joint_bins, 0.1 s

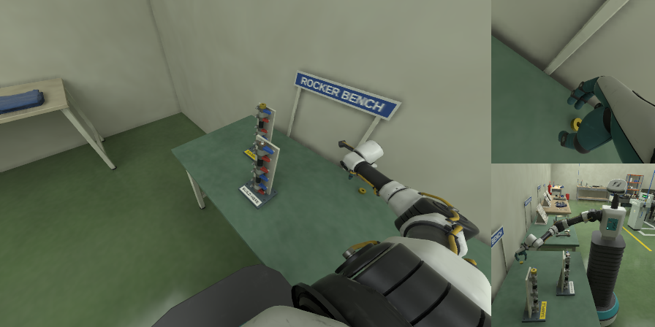R joints -4 66 68 35 -62 69, 313 -758 96, -7 4 -100, 21 -98 -5, 45, tips 15 17 124, 24 77 125, 6 77 125, -10 40 66, -21 39 59. Torso joints 340. Base. Head -26 44. Camera 84 -43 703, 62 -32 -72, -44 -90 1

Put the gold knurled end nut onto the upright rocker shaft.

125 126 119 126 136 136 120 128 128 128 128 128 128 128 128 128 128 128 128 128 128 128 128 128 128 128 128 128
